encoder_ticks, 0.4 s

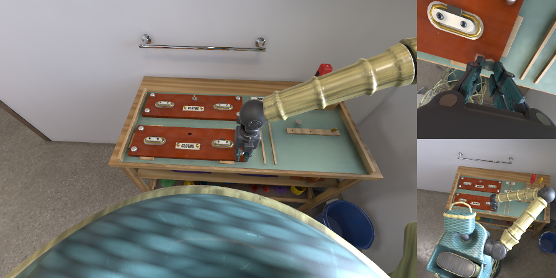R joints 112 27 51 130 -92 -56 87, 505 -33 63, -1 0 -100, 17 -99 -1, 23. Torso joints 658. Base. Camera 120 16 695, 55 13 -82, 22 -97 0
3325,2353,2628,3529,1006,1416,3037,23,658,0,0,2048

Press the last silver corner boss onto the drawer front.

3316,2352,2621,3525,994,1426,3039,0,658,0,0,2048
